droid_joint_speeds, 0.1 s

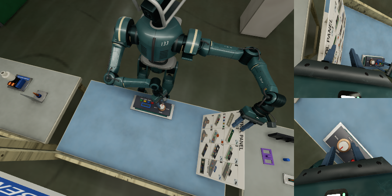R joints 62 5 -83 106 -130 83 37, 354 126 940, 21 32 -92, 86 -51 1, 50. L joints 73 93 -61 83 -72 74 -11, 443 558 1121, 49 -24 -84, -7 -97 23, 44. Torso joints 451. Base. Camera 717 140 1873, -37 -13 -92, -27 96 -2

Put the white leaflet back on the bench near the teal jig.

[0.00, 0.01, 0.00, 0.01, 0.00, 0.00, 0.00, 0.54, 0.09, -0.49, 0.17, -1.12, -0.08, 0.25, -0.48, 0.60, 0.000, 0.000, 0.000, 0.00]
